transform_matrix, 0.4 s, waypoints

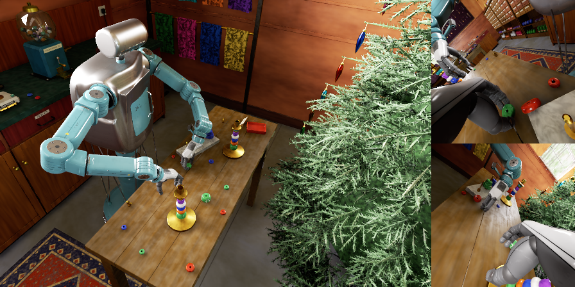R 400 -353 103, 0 0 -100, 62 78 0, 62, tips 15 8 124, 23 85 126, 6 85 125. L 416 -113 23, 0 0 -100, 34 94 0, 26, tips 15 -26 124, 24 -67 125, 7 -67 125. Base. Camera 704 -1074 1010, -12 76 -64, 98 21 6
right matrix: -0.781 0.624 0.000 0.400 0.624 0.781 -0.005 -0.353 -0.003 -0.004 -1.000 0.103; gripper: 0.062; thumb: 0.015 0.008 0.124; index: 0.023 0.085 0.126; middle: 0.006 0.085 0.125
left matrix: -0.942 0.336 0.001 0.416 0.336 0.942 -0.001 -0.113 -0.002 -0.001 -1.000 0.023; gripper: 0.026; thumb: 0.015 -0.026 0.124; index: 0.024 -0.067 0.125; middle: 0.007 -0.067 0.125
base: 0.000 0.000 0.000

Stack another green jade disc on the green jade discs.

right matrix: -0.781 0.624 0.000 0.399 0.624 0.781 -0.005 -0.353 -0.003 -0.004 -1.000 0.103
left matrix: -0.942 0.336 0.002 0.423 0.336 0.942 -0.002 0.001 -0.002 -0.001 -1.000 0.132; gripper: 0.011; thumb: 0.015 -0.033 0.123; index: 0.024 -0.063 0.125; middle: 0.007 -0.064 0.124
